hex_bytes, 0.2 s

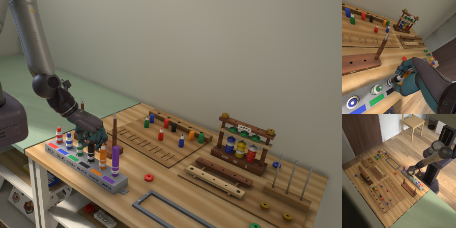R -205 512 810, 1 100 5, 100 -2 8, 26, tips 15 26 124, 24 68 126, 6 67 125, -10 41 59, -22 40 54. Base. Camera 616, 5 42 91, 99 -11 0

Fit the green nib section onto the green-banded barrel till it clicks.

84482565E800800800A8A8008008008008008008008008008018017F47F58057F2800800800
